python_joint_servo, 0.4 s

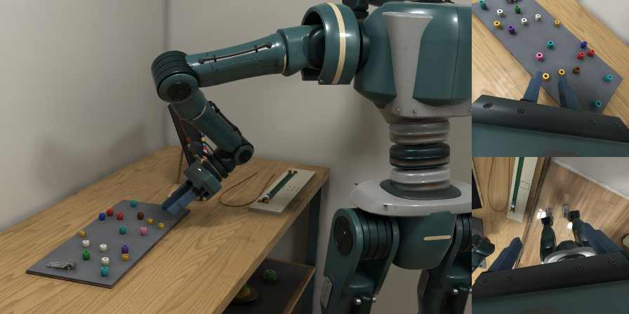R joints 97 4 -73 110 103 -103 108, 284 49 361, 0 0 -100, 0 -100 0, 110. L joints -5 81 -52 123 20 -98 -22, 183 520 59, -8 78 -63, 99 12 1, 31. Torso joints 495. Base. Camera -1216 732 601, 93 -24 -28, -24 -97 4
right.servo_j([1.695, 0.075, -1.279, 1.922, 1.796, -1.806, 1.893])
right.gripper.move(0.110)
left.servo_j([-0.089, 1.421, -0.915, 2.142, 0.343, -1.713, -0.388])
left.gripper.move(0.031)
torso.move(0.495)
base.move(0.000, 0.000, 0.000)

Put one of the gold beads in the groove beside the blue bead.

left.servo_j([-0.104, 1.408, -0.939, 2.108, 0.288, -1.730, -0.407])
